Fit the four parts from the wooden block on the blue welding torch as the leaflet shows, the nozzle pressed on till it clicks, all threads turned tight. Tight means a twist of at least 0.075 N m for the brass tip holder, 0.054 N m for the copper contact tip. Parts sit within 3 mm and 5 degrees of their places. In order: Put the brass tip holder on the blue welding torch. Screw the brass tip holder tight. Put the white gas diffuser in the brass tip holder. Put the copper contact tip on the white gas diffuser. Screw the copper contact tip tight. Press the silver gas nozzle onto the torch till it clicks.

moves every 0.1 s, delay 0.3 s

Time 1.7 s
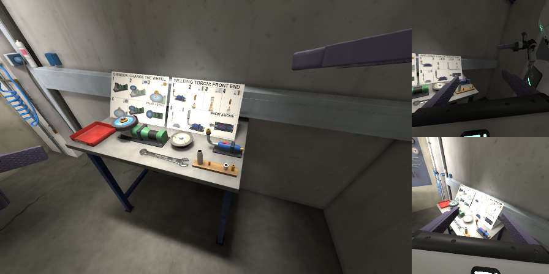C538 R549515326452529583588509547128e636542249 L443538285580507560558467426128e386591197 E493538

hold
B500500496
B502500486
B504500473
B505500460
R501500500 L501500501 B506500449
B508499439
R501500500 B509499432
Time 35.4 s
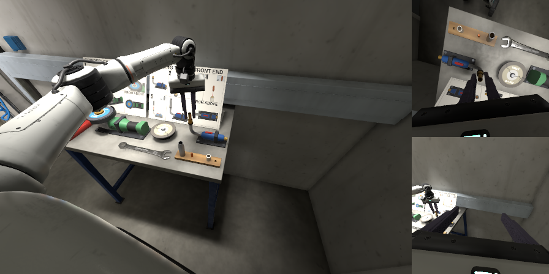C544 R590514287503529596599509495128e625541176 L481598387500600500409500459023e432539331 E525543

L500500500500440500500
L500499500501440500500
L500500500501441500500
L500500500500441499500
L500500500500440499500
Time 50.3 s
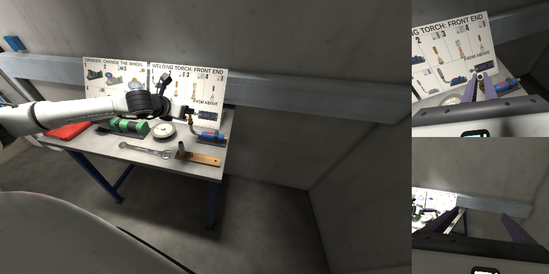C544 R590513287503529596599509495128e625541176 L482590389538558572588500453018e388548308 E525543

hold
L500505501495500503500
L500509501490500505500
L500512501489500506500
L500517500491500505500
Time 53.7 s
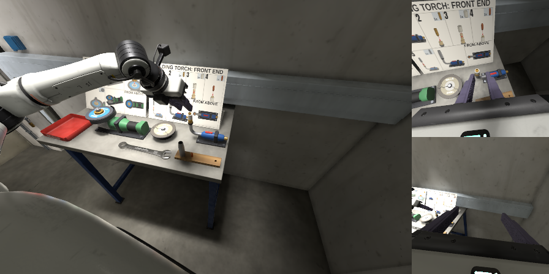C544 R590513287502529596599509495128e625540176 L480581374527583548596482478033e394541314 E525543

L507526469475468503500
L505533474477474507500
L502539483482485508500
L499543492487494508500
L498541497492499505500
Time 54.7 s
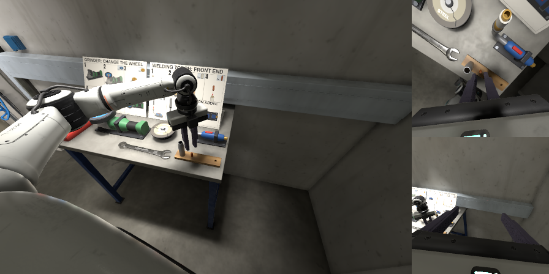C544 R590513287503529596599509495128e625540176 L484616354500600499586500550022e415551326 E525543

L500500500
hold
hold
L500508500
L500516500
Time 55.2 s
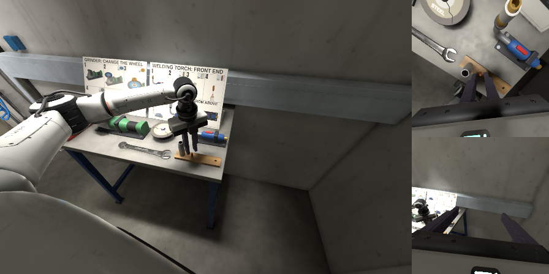C544 R590513287502529596599509495128e625540176 L484618354500600500587500550022e415552325 E525543

L500518500
L500515500
L500508500
L500503500
hold
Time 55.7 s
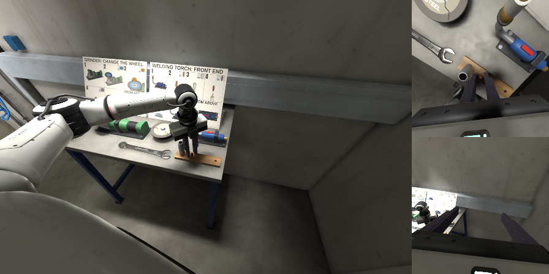C544 R590513287502529596599509495128e625540176 L484624354500600500587500550022e415555325 E525543

L500500500500500500478
hold
hold
hold
hold
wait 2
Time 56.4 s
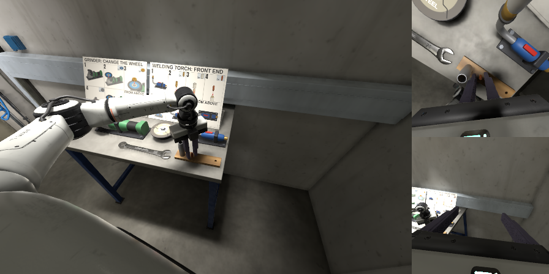C544 R590513287502529596599509495128e625540176 L484625354500600500587500550008e415555325 E525543

hold
hold
hold
L501500499
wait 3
L500494500
L500484500
L500468500e501486503
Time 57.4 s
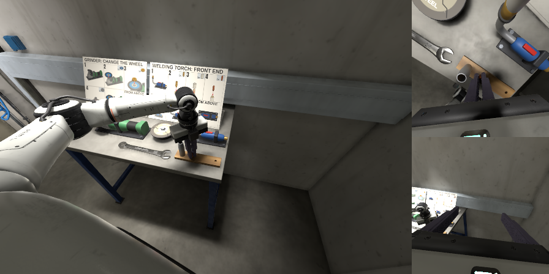C544 R590513287503529596599509495128e625540176 L484625354500600500587500550008e415555325 E525543

L500455500e501478504
L500446500e502477504
L500442501500498501500
L499441508500491501500
Re500501500 L499446517499482500500e511470504
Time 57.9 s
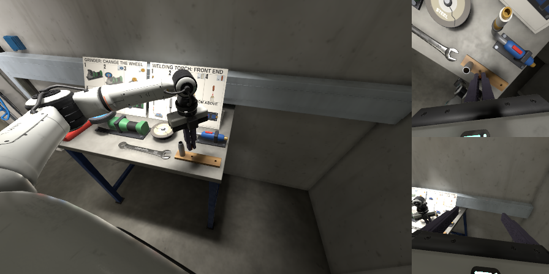C544 R590513287503529596599509495128e625541176 L484606354501600500587499550008e415547326 E525543

L498461529499469500500e513473504
L497477539500458500500e518482505
L496491543501453500500
L496498544501452500500
L496503543501453501500
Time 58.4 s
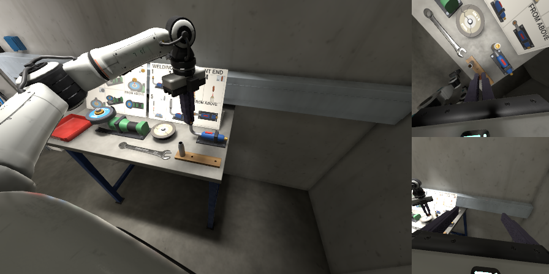C544 R590514287503529596599509495128e625541177 L483583366500600499556501583008e422535329 E525543

L497507540501457501500
L498513527502471500500
L499518513502486500500
L499513505
hold
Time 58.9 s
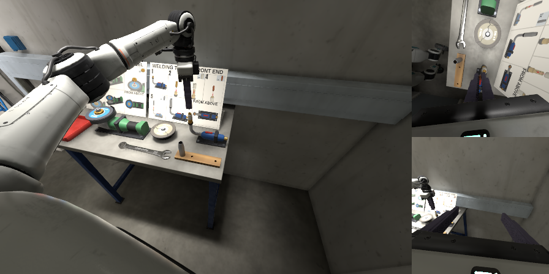C544 R590514287503529596599509495128e625541176 L482585386500600499480501598008e434533331 E525543

hold
hold
L500504500
L499508500
L499508500
L500507500500504500500
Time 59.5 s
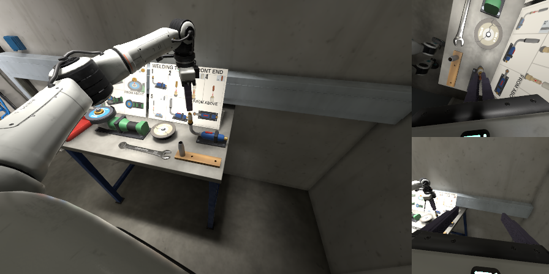C544 R590514287502529596599509495128e625541176 L482588387500600500478500598008e434535331 E525543

L500504500500525500500
L500503500500547500500
L500503500500557500500
L500503500500560500500
L500503500500561500500
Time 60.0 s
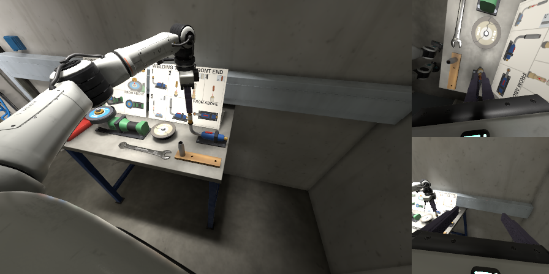C544 R590514287503529596599509495128e625541176 L481590387500600500513500599008e433536331 E525543

L500503500500560500500
L500503500500560500500
L500503500500560500500
L500503500500561500500
L500502500500561500500
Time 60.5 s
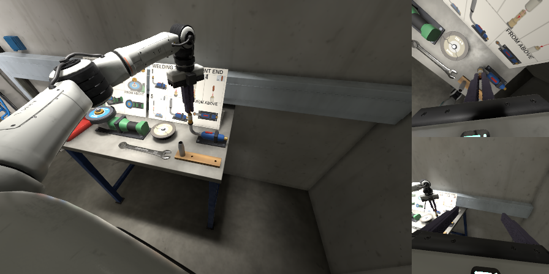C544 R590514287502529596599509495128e625541176 L481590387500600500595500532008e433536331 E525543

L500502500500560500500
L500502500500560500500
L500502500500560500500
L500502500500560500500
L500502500500561500500
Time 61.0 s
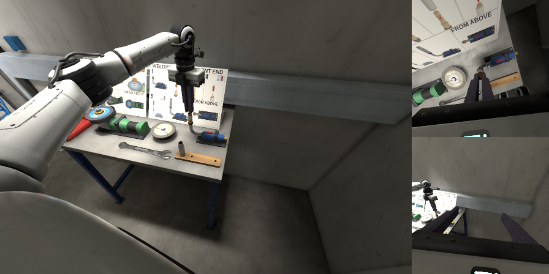C544 R590514287502529596599509495128e625541176 L481590387500600500577500437008e433535331 E525543

L500502500500561500500
L500502500500560500500
L500502500500560500500
L500502500500560500500
L500502500500560500500
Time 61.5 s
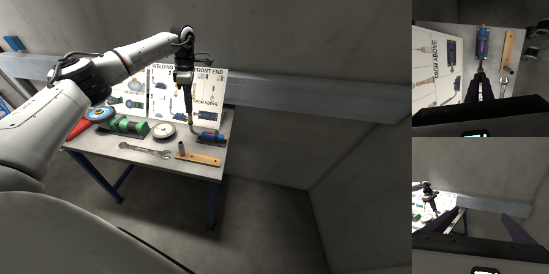C544 R590514287503529596599509495128e625541176 L481590387500600500476500403008e433535331 E525543

L500502500500561500500
L500502500500561500500
L500502500500560501500
L500502500500556501500
L500502500500535500500
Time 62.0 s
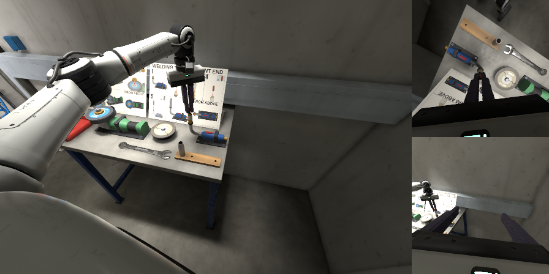C544 R590514287502529596599509495128e625541176 L481590387500600500400500490008e433535331 E525543

L500502500500513500500
hold
hold
L500502500500501500511
L500502500500497500500
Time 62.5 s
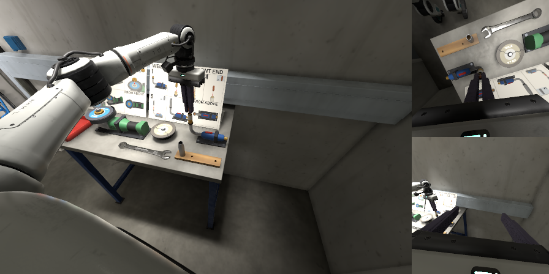C544 R590514287502529596599509495128e625541176 L481590387500600500409500542008e433535331 E525543

L500502500500476500500
L500502500500454500500
L500500500500443500500
L500499500500441500500
L500499500500441499500
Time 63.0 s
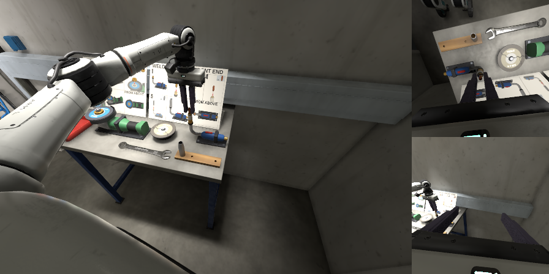C544 R590514287502529596599509495128e625541176 L481591387500600500400500498019e433535331 E525543

L500500500500441499500
L500500501500441500500
L500500500500441500500
L500500500500441500500
L500500500500441500500
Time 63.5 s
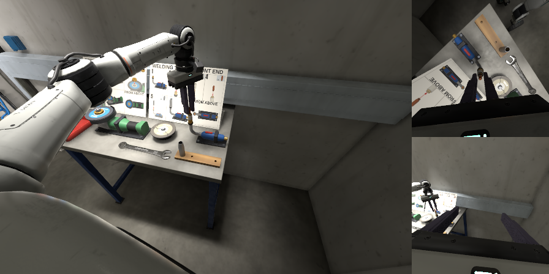C544 R590514287503529596599509495128e625541176 L481591387500600500457500410019e433536331 E525543

L500500500500441500500e499497499
L500500500500441500500
L500500500500441500500
L501500500500442499500
L500500500500442500500
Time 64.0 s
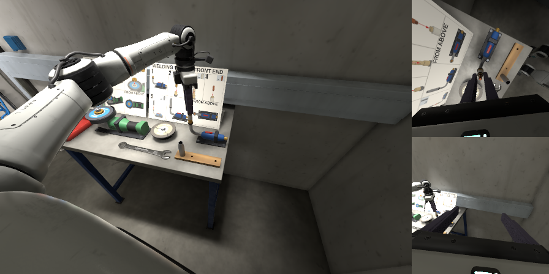C544 R590513287502529596599509495128e625541176 L481591387500600500553500415019e433535331 E525543

L500499500500441500500
L500500500500441500500
L500500500500441500500
L500500500500441500500
L500500500500441500500
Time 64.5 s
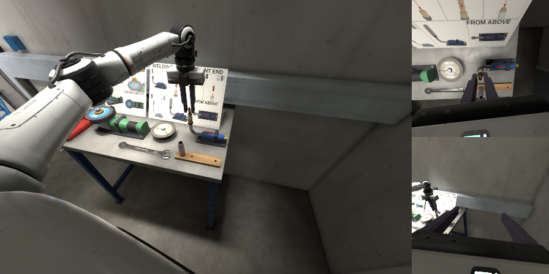C544 R590513287503529596599509495128e625541176 L481590387500600500600500509019e433535331 E525543

L500500500500441500500
L500500500500441500500
L500500500500441500500
L499500500499445500481
L500500500499466500500
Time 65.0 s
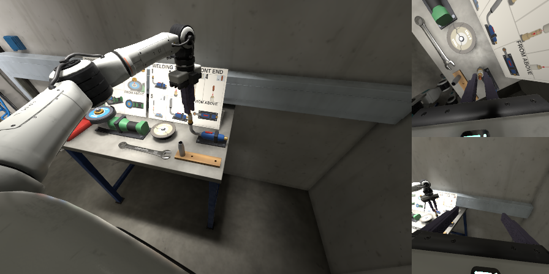C544 R590513287503529596599509495128e625541176 L482590387500600500536500593019e433536331 E525543

L500500500500493500500
L500500500500524500500
L500500500500547500500
L500501500500557500500
L500501500500559500500
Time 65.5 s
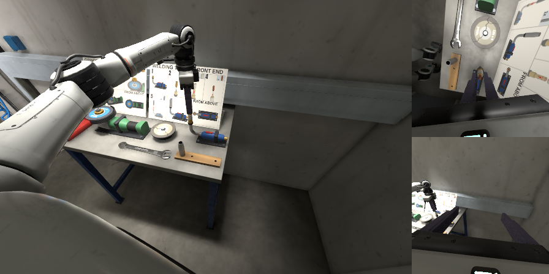C544 R590513287502529596599509495128e625541176 L481590387500600500510500599008e433536331 E525543

L500501500500559500500
L500501500500559500500
L500501501501560500500
L500501501501560500500
L500501501500559500500
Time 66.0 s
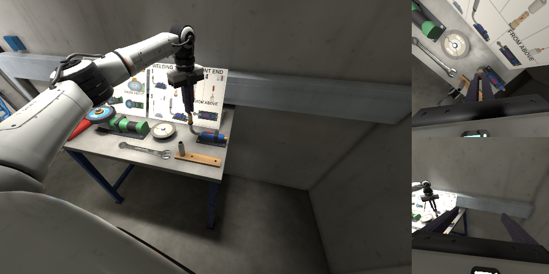C544 R590513287503529596599509495128e625541176 L481590387500600500589500546008e433536331 E525543

L500501501500559500500
L500501501501559500500
L500501501501560500500
L500501501500560500500
L500501501500559500500
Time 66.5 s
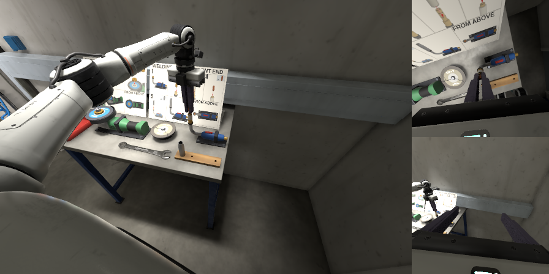C544 R590513287502529596599509495128e625541176 L481590387500600500580500440008e433536331 E525543

L500501501500559500500
L501501500500559500500
L501501500500559500500
L500501500500560500500
L500501500500560499500
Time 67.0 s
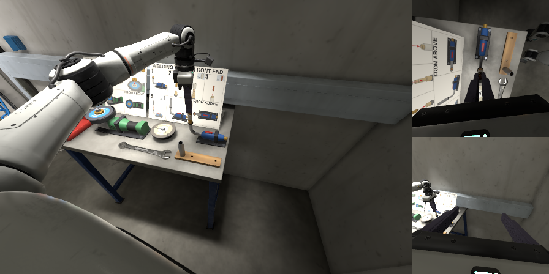C544 R590513287502529596599509495128e625541176 L481591387500600500481500402008e433535331 E525543

L500501500500559500500
L500501500500559500500
L500501500500559500500
L500501500500559500500
L500501500500556500511
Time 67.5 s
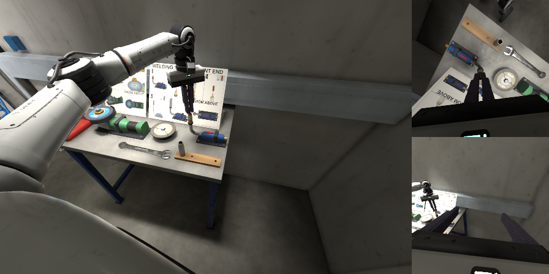C544 R590513287502529596599509495128e625541176 L481591387500600500401500485008e433535331 E525543

L500501500500535500500
L500501500500509500500
L500501500500478500500
L500499500500453500500
L500499500500442500500
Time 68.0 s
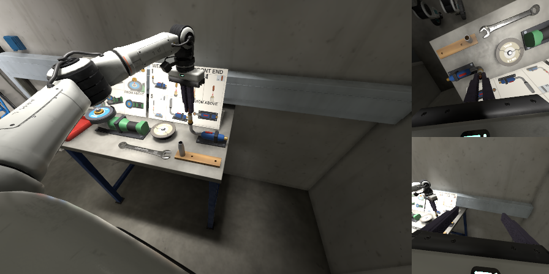C544 R590513287502529596599509495128e625541176 L481591387500600500409500542019e433535331 E525543

L501500500500441500500
L500500500500440500500
L500500500500440500500
L500500500500440499500
L500500500500441499500
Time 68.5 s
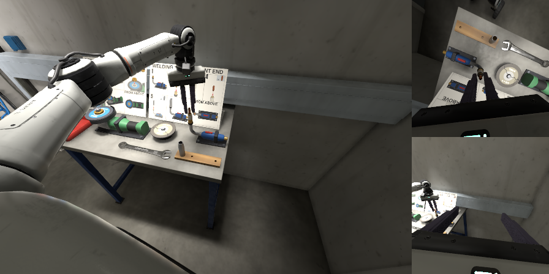C544 R590513287503529596599509495128e625541176 L481591387500600500420500440019e433535331 E525543

L499500500500441500500e501497501
L500500500500440500500
L501500500500440500500
L500500500500441500500
L500500500500441500500
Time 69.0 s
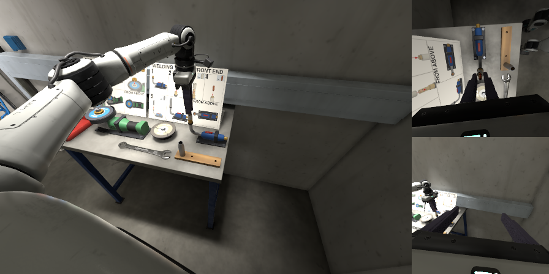C544 R590513287503529596599509495128e625541176 L481591387500600500508500400019e433535331 E525543

L500500500500440499500
L500500500500440500500
L500500500500441500500
L500500500500441500500
L500500500500440500500
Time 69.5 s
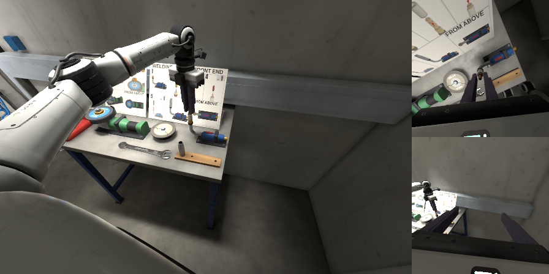C544 R590513287503529596599509495128e625541176 L481591387500600500593500464019e433536331 E525543

L500500500500440500500
L500501500500441500500
L500501500500441500500
L500500500500440500500
L500499500500440500500
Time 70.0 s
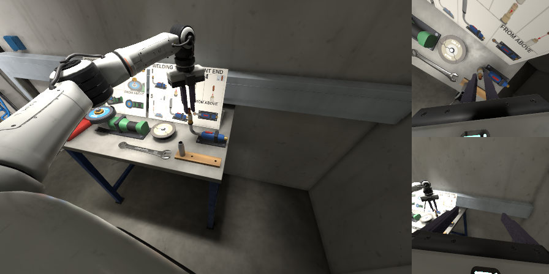C544 R590513287502529596599509495128e625541176 L481591387500600500573500568019e433536331 E525543

L500500500500445500481
L500500500499466500500
hold
L500500500500499500500
hold
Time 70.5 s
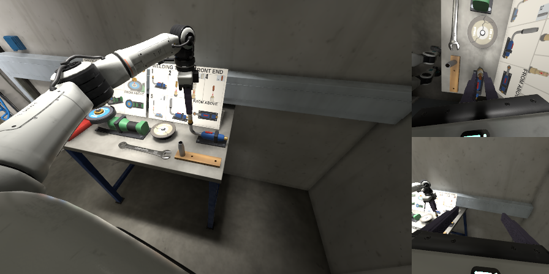C544 R590513287502529596599509495128e625541176 L481591387500600500486500599009e433537331 E525543

hold
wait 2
L500500500500525500500
L500500500500550500500
L500500500500558500500
L500500500500559500500
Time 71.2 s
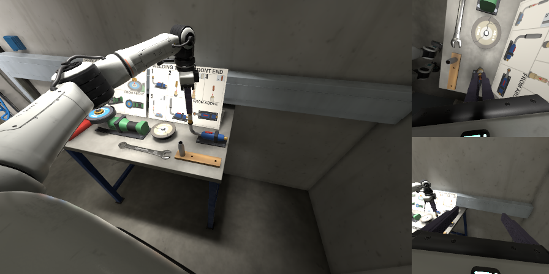C544 R590513287503529596599509495128e625541176 L481591387500600500489500599008e433537331 E525543

L500500500500559500500
L500500501500559500500
L500500501501559500500
L500500501501560500500
L500500501500560500500
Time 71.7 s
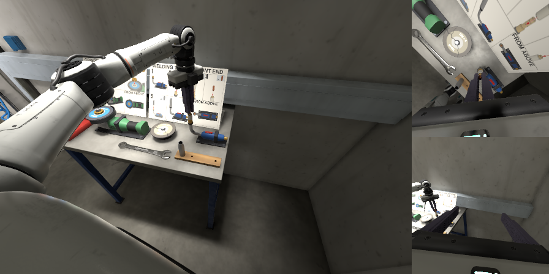C544 R590513287502529596599509495128e625541176 L481591387500600499589500545008e434536331 E525543

L500500501500559500500
L500500501501559500500
L500500501500559500500
L500500501500559500500
L500500501500560500500
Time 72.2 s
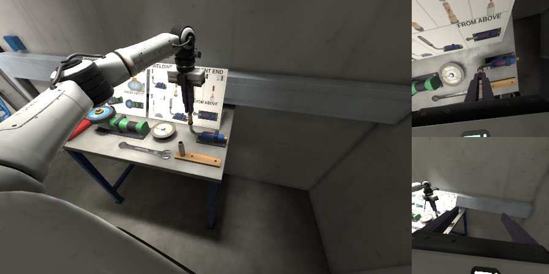C544 R590513287502529596599509495128e625541176 L481591387500600500586500449008e433536331 E525543

L500500501500560500500
L501500500500559500500
L501500500501559499500
L500500500500560499500
L500500500500559500500
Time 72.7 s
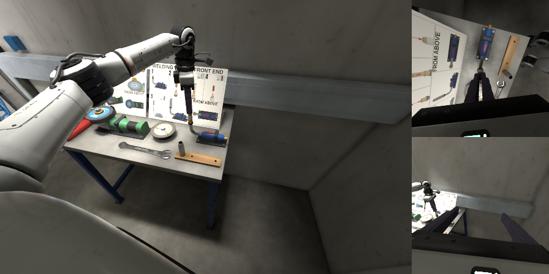C544 R590513287502529596599509495128e625541176 L481591387500600500481500402008e433536331 E525543

L501500500500559500500
L500500500500560500500
L500500500500560500500
L500500500500559500500
L500500500500555500511
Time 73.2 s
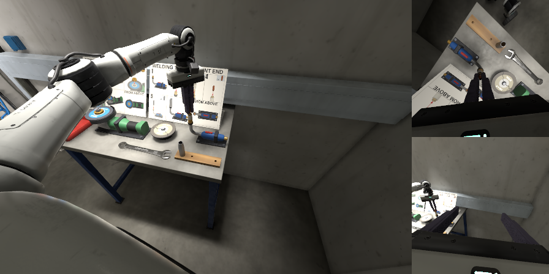C544 R590513287503529596599509495128e625541176 L481591387500600500407500463008e433535331 E525543

L500500500500535500500
L500500500500509500500
L500500500500478500500
L500500500500453500500
L500500500500442500500
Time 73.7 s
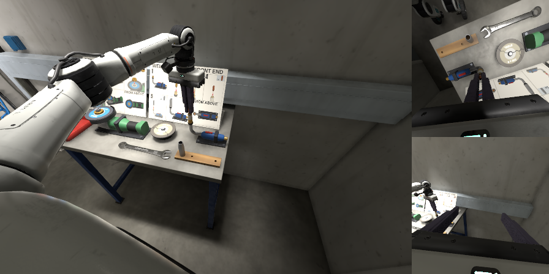C544 R590513287502529596599509495128e625541176 L481591387500600500412500547008e433535331 E525543

L500500500500440500500
L500500500500440500500
L500500500500441500500e500497500
L500500500500441500500
L500500500500440500500
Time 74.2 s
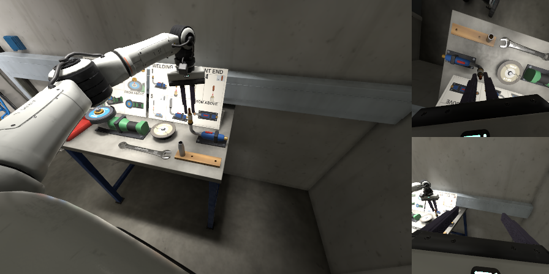C544 R590513287502529596599509495128e625541176 L481591387500600500409500459019e433536331 E525543

L500500500500440499500
L500500500500441499500
L500500500500441500500
L500500500500440500500
L500500500500440500500
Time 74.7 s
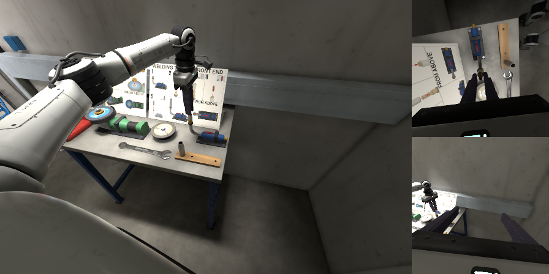C544 R590514287502529596599509495128e625541176 L481591387500600500508500400019e433535331 E525543

L499500500500441500500
L500500500500441500500
L500501500500440500500
L500501500500440500500
L500500500500441500500
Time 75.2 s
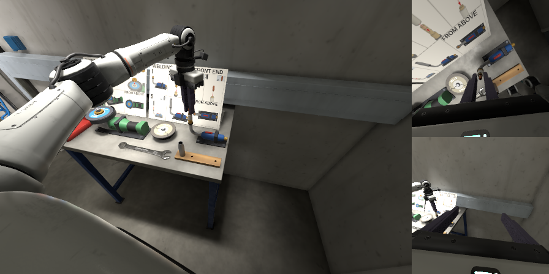C544 R590514287503529596599509495128e625541176 L481591387500600500593500464019e433536331 E525543

L500499500500441500500
L500500500500440500500
L500500500500440500500
L500500500500441500500
L500500500500441500500
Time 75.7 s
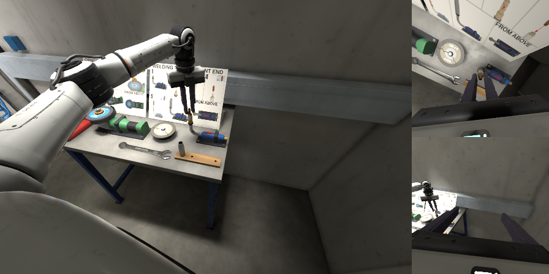C544 R590514287503529596599509495128e625541176 L481591387500600500573500568019e433537331 E525543

L500500500500444500481
L500500500500465500500
L500500500500493500500
L500500500500524500500
L500500500500547500500
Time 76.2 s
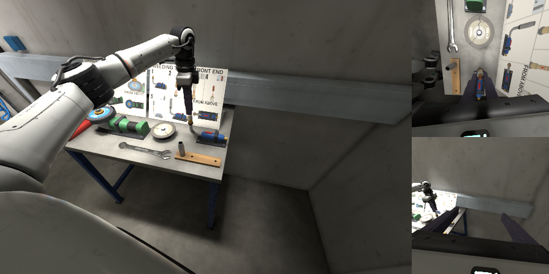C544 R590514287503529596599509495128e625541176 L481591387500600500488500599019e433537331 E525543

L500500500500557500500
L500500500500559500500
L500500500500560500500
L500500501500560500500
L500500501500559500500
